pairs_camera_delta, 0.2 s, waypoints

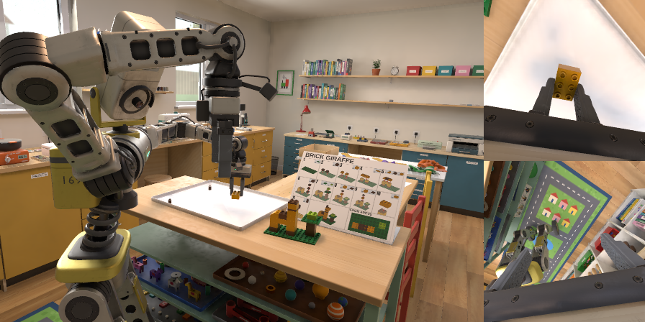R -40 3 602, -4 98 21, 18 21 -96, 110. L -22 133 1354, -4 98 21, -99 -7 15, 31. Base. Camera 514, 4 -98 -21

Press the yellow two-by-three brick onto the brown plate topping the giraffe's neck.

R: position x=+0 y=+0 z=+0 | L: position x=+33 y=-15 z=-35 rotation rx=+0.4 ry=-12.2 rz=-2.7 grip=-31 | base forward=+0 left=+0 turn_left=+0.0
